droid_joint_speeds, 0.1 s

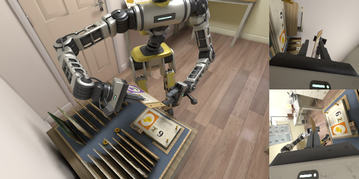R joints 71 70 -74 88 -38 69 -8, 464 -252 230, 9 86 -50, 27 -51 -82, 2. L joints 21 17 -60 88 12 24 -74, 428 -109 133, 45 -84 31, -14 27 95, 36. Torso joints 387. Base. Camera 804 -340 642, -69 14 -71, 28 96 -7

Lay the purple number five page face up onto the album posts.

[-0.17, -0.14, 0.00, -0.02, 0.24, -0.21, -0.02, 1.00, 0.03, -0.15, -0.04, -0.23, 0.04, 0.54, -0.06, 0.67, 0.003, 0.000, 0.000, 0.00]
